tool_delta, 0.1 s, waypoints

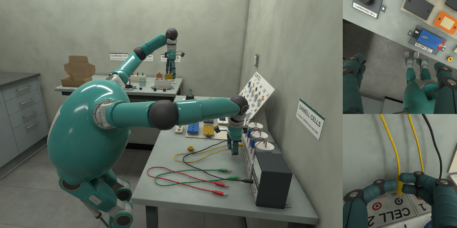R 263 502 855, 8 96 26, 7 -27 96, 3, tips 0 -11 129, 12 8 130, -12 10 130. L 1 293 1432, -1 100 0, 22 0 -98, 126, tips 0 75 145, 12 -74 147, -12 -74 147. Base. Camera 535, 0 37 93, 100 0 0

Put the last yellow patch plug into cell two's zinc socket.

R495499501500502503497t500520484i500483489m500481488 L500500500500501500500 B500500500
